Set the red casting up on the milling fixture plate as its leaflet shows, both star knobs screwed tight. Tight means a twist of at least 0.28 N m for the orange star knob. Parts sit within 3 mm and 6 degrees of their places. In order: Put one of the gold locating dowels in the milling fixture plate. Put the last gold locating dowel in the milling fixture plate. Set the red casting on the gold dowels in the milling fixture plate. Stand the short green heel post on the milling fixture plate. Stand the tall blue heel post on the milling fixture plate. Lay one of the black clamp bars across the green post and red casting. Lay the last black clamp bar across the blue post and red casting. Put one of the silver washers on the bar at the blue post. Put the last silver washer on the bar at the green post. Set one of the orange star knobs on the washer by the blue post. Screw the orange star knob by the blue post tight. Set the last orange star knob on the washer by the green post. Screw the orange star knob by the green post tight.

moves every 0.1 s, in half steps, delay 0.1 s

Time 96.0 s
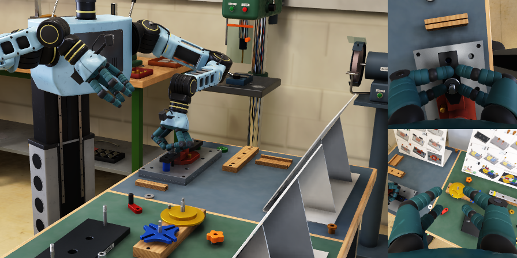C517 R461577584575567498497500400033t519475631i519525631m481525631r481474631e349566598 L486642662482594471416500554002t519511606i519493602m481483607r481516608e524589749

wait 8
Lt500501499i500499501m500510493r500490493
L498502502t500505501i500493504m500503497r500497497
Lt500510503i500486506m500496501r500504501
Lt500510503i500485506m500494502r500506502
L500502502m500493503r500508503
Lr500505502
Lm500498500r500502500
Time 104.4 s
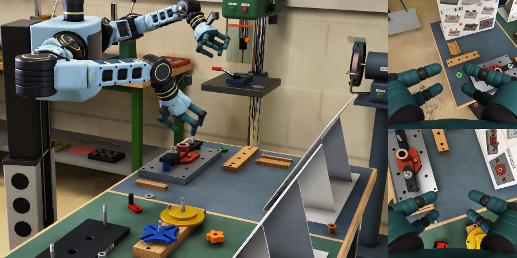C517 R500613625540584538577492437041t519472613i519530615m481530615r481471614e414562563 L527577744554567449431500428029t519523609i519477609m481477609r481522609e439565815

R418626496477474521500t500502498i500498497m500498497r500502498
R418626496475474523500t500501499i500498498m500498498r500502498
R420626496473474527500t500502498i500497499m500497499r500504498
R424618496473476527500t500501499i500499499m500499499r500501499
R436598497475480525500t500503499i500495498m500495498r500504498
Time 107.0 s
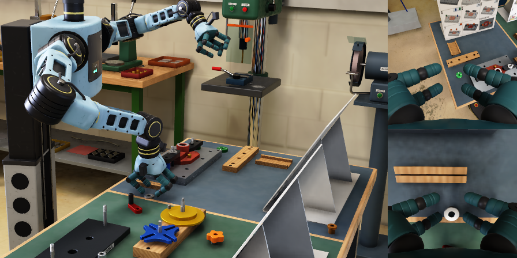C517 R477659624508598519592500461033t519475609i519524609m481524609r481476609e421577565 L527577744554567449431500428029t519523609i519477609m481477609r481522609e439565815

hold
hold
R500502500
hold
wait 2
R498500500
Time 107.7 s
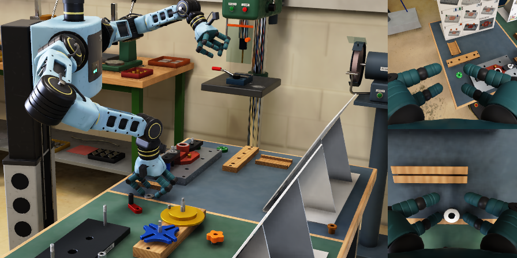C517 R477660624508598519592500461033t519475609i519524609m481524609r481476609e421577565 L527577744554567449431500428029t519523609i519477609m481477609r481522609e439565815

hold
hold
hold
R498502500
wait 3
R498502500500502500500t500511500i500489500m500489500r500511500
Rt500504498i500494497m500494497r500506497
Rt500510494i500486491m500486492r500514492
R498502500500500498500t500511492i500483487m500483488r500517488
Rt500508496i500488493m500488493r500513493
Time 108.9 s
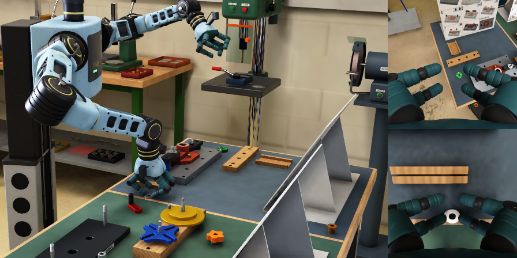C517 R477661624508598519592500460015t519483607i519514605m481516606r481483606e421577565 L527577744554567449431500428029t519523609i519477609m481477609r481522609e439565815

Rt500506496i500494498m500488493
Ri500499501m500487492r500513492
Rm500486491r500513491
Rt500502497i500500501r500514491
Rt500503497i500499500m500485490r500514490
Ri500498499r500515490
Rt500502497i500499499r500514490
Rt500500498i500500501m500486491r500513491
Rt500499499i500502502m500488493r500512493
R500486500502498498500i500503503m500489494r500511494
R500456502506498494500t500499499i500503502
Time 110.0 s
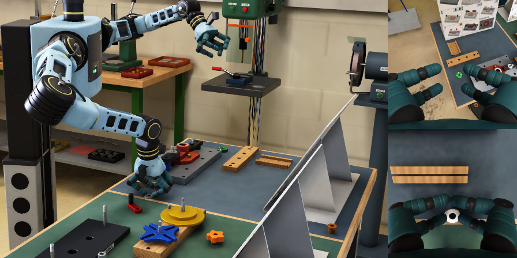C517 R477660624509598519592499460000t519489605i519505602m481517607r481484607e421577565 L527577744554567449431500428029t519523609i519477609m481477609r481522609e439565815

R505420516515494487500t500500499i500502500m500489493r500511493
R510388541527490473500i500500499
R517374567540484468500t500502497i500498498m500488491r500512491
R524372587546480468500m500487490r500513490
R535384606543478476500
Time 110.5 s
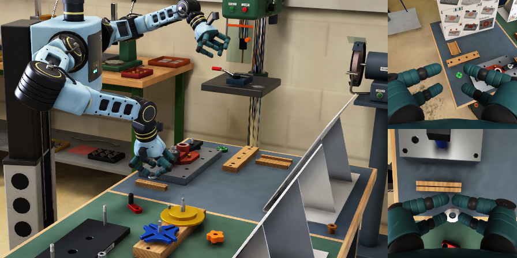C517 R479643630520592533593493465002t519488606i519507602m481516608r481484608e416568563 L527577744554567449431500428029t519523609i519477609m481477609r481522609e439565815

R544404624533478490500e564548511
R549428641520476499500m500487491r500513491
R552452653510476503500t500501498i500501501r500512491
R552472657504476502500m500488492
R552488661502478500500
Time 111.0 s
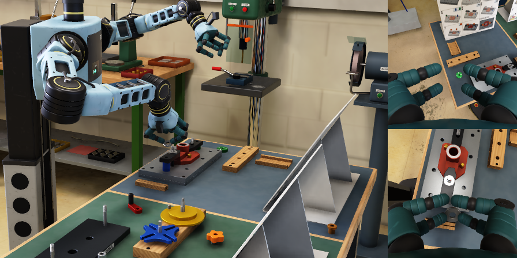C517 R488627656517584552597493479001t519489606i519506602m481516608r481484608e428577566 L527577744554567449431500428029t519523609i519477609m481477609r481522609e439565815

R550504661494480500500r500512492
R550518661482480501500
R550534659468480502500
R550550657454480506500
R545556640450480507500r500511492
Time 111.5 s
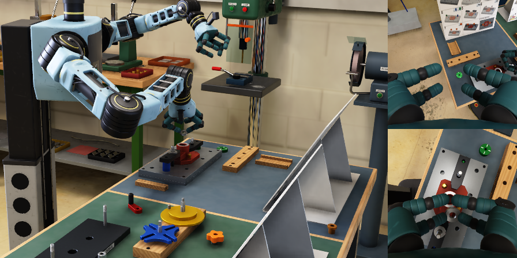C517 R499630687507589545600495494001t519489606i519506603m481516608r481484608e459592591 L527577744554567449431500428029t519523609i519477609m481477609r481522609e439565815

R534554614453484510500
R520542577466488506500m500489492
R510524541480494503500
hold
R500504500
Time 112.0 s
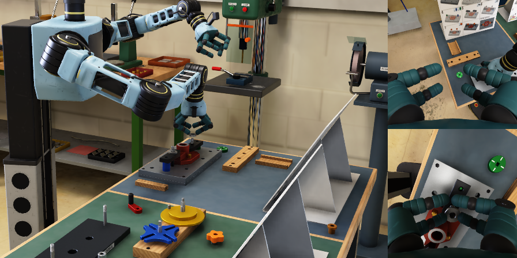C517 R504639706499598521600500504001t519489606i519507603m481516608r481484608e474590623 L527577744554567449431500428029t519523609i519477609m481477609r481522609e439565815

hold
hold
hold
hold
hold
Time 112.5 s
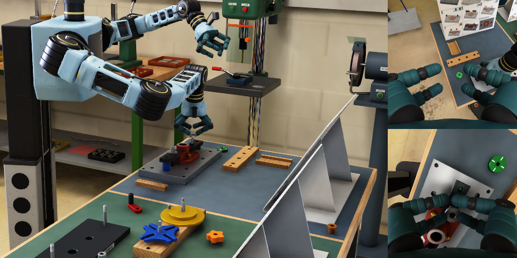C517 R505639706499598521600500504001t519489606i519507603m481516608r481484608e474590624 L527577744554567448431500428029t519523609i519477609m481477609r481522609e439565815

R496502498
R496508498500500498500
R496514498
R496518498
hold
hold
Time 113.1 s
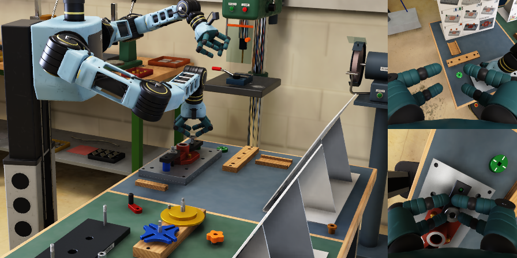C517 R504641706500598521600499504001t519489606i519507603m481516608r481484608e474590624 L527577744554567448431500428029t519523609i519477609m481477609r481522609e439565815

hold
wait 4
R496500496
hold
hold
hold
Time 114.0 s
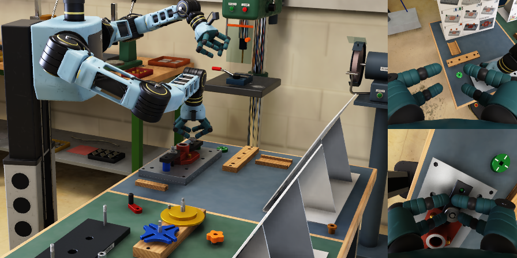C517 R504642706500598521600499504001t519489606i519507603m481516608r481484608e474591624 L527577744554567448431500428029t519523609i519477609m481477609r481522609e439565815

hold
R498510498
R498522498
R498528498
R498524498
R498514498
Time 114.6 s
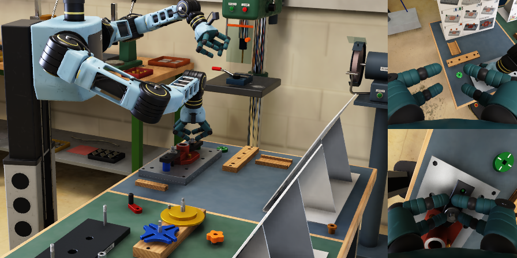C517 R504645706500598521600499504001t519489606i519507603m481516608r481484608e473592624 L527577744554567449431500428029t519523609i519477609m481477609r481522609e439565815

hold
hold
hold
Rt500500499i500502501m500490493r500510493
Rt500495501i500507504m500496497r500504497
Rt500491503i500513506m500503500r500497500
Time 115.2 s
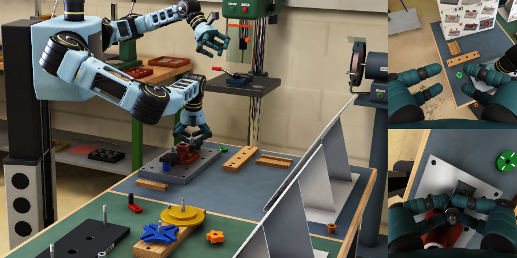C517 R504647706500598521600499504002t519489606i519507603m481516608r481484608e473592624 L527577744554567448431500428029t519523609i519477609m481477609r481522609e439565815

Rt500490503i500514505m500506501r500494501
Ri500511504m500507502r500493502
hold
Ri500503501m500502501r500498501
hold
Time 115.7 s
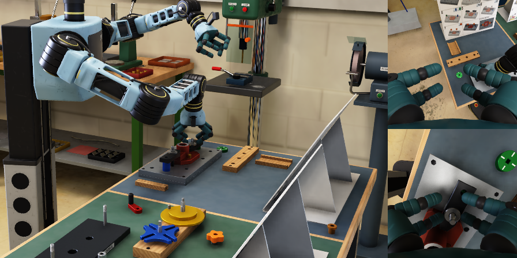C517 R504647706500598521600499504027t519478609i519521609m481522609r481478609e473593624 L527577744554567448431500428029t519523609i519477609m481477609r481522609e439565815

hold
R498478498
R498456498
R498436498
R498432500
R496450498
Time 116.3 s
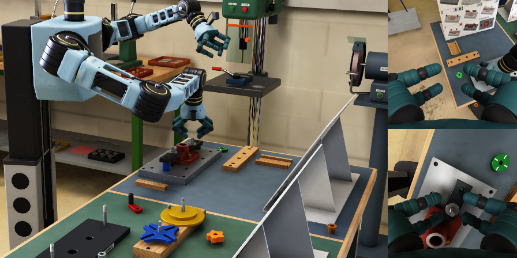C517 R504641706500598521600499504028t519478609i519523609m481522609r481478609e474591623 L527577744554567448431500428029t519523609i519477609m481477609r481522609e439565815

hold
hold
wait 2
Rt500499501
Rt500495507i500505507m500505507r500495507
Rt500482518i500519518m500519518r500481518
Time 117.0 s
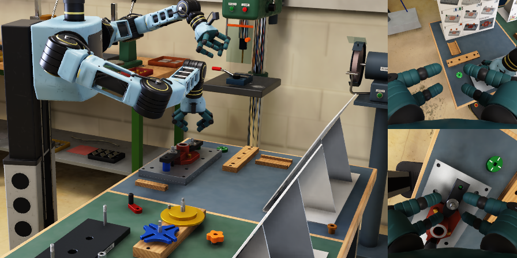C517 R504636706500598521600499504029t519478609i519523609m481522609r481478609e475588623 L527577744554567448431500428029t519523609i519477609m481477609r481522609e439565815

Rt500468521i500534521m500534521r500466521
Rt500465515i500534516m500534516r500465516
Ri500528507m500528507r500471507
Rt500487500i500516501m500516501r500484501
Rt500494499
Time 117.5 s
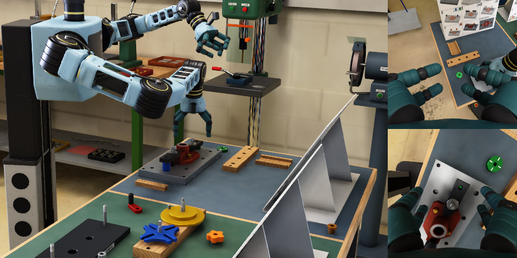C517 R504636706500598521600499504103t518440632i519558632m481558632r481441632e475588623 L527577744554567448431500428029t519523609i519477609m481477609r481522609e439565815

hold
R500494496t500505500i500494500m500494500r500506500
R505476482510508499500t500513500i500488500m500488500r500512500
R516456461522518495500i500488500
R534454422537528490500t500511500i500489500m500489500r500511500
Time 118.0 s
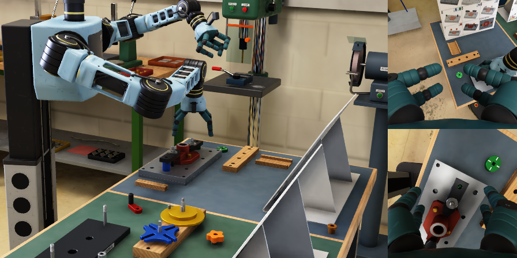C517 R505634705501597523600499503099t518443631i519558632m481558632r481442632e475588623 L527577744554567448431500428029t519523609i519477609m481477609r481522609e439565815

R550464384545536484500t500512500i500489500m500489500r500510500
R563480357551542481500t500512500i500489500m500489500r500511500
R568490345551544477500t500512500i500489500m500489500r500510500
R570498343547546472500t500512500i500489500m500489500r500510500
R568502343542546470500t500512500i500489500m500489500r500511500
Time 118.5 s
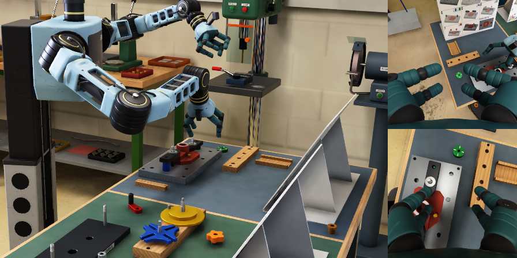C517 R516628682520585549597491476067t519460631i519543631m481543632r481456632e463591596 L527577744554567448431500428029t519523609i519477609m481477609r481522609e439565815

R564502341529546473500t500511500i500489500m500489500r500511500
R558500339519546479500t500505500i500488500m500489500r500511500
R548500336509546488500t500503499i500495499m500495499r500504499
R538500336504546494500t500514496i500480495m500480495r500520495
R525500333502544498500t500504500i500494499m500494499r500506499
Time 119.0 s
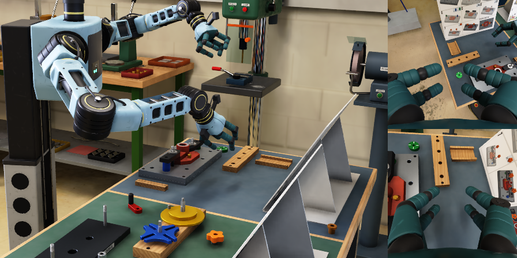C517 R529628651548571552582485445041t519472631i519529631m481530631r481469631e444589577 L527577744554567448431500428029t519523609i519477609m481477609r481522609e439565815

R511500332500544500500t500513497i500479494m500479494r500521494
R497498332500544500500t500493502i500506502m500506502r500495502
R484500333500544502500t500494501
R476498335502544502500
R470498336502542502500
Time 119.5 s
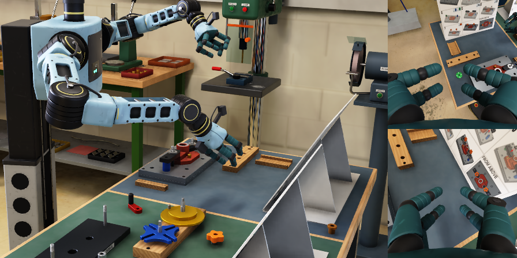C517 R531628618561571536562485423032t519475631i519523631m481523631r481476631e429580567 L527577744554567448431500428029t519523609i519477609m481477609r481522609e439565815

R466498336498542508500r500498500
R464498336493544518500
R466498336490544536500
R468498336487544549500
R472504338489542564500
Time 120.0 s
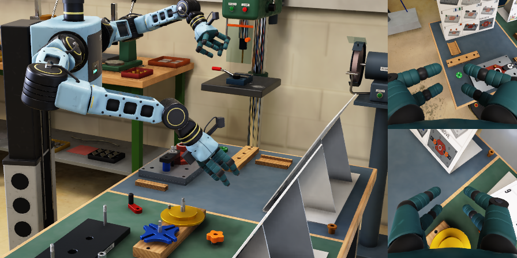C517 R525629585560578516539488409037t519473631i519527631m481527631r481473631e418569563 L527577744554567449431500428029t519523609i519477609m481477609r481522609e439565815

R472516344490542572500
R475538359496542576500
R476560377498540576500
R482572417501534568500
R488572457501526556500
